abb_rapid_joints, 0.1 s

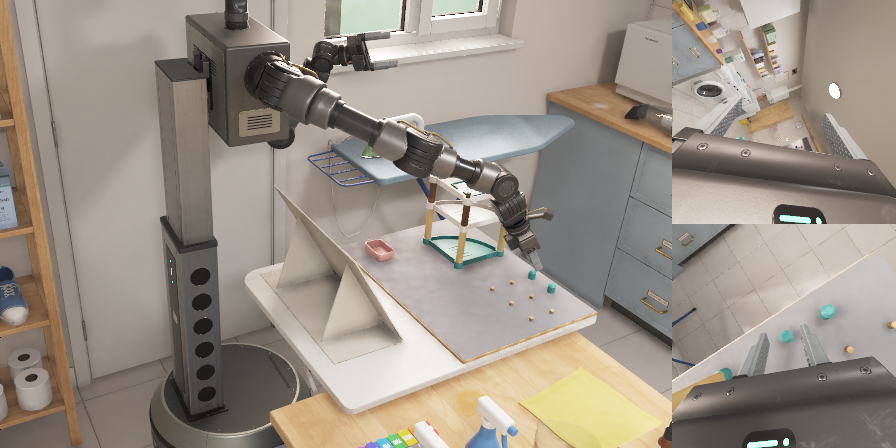R joints 65 48 -85 39 -39 -3 -84, 666 -627 964, 48 -14 -87, -29 -96 0, 44. L joints 27 -5 -25 133 -23 -54 -93, 521 -29 1398, 76 -62 20, -46 -29 84, 110. Torso joints 923. Base. Camera -622 -1909 2010, 41 77 -48, 89 -44 4
T_ROB_R: MoveAbsJ [65.5,48.4,-85.3,39.3,-39.1,-3.2,-83.8], vmax, fine, tool0;
T_ROB_R: g_MoveTo 43.9;
T_ROB_L: MoveAbsJ [27.3,-5.4,-24.7,132.8,-22.7,-54.0,-92.6], vmax, fine, tool0;
T_ROB_L: g_MoveTo 110.0;
Set_torso [922.8];
Set_base [0.0,0.0,0.0];

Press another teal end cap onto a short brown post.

T_ROB_R: MoveAbsJ [65.5,48.2,-85.3,39.1,-39.1,-3.2,-83.8], vmax, fine, tool0;
T_ROB_L: MoveAbsJ [27.3,-5.3,-24.7,132.8,-22.8,-54.0,-92.5], vmax, fine, tool0;
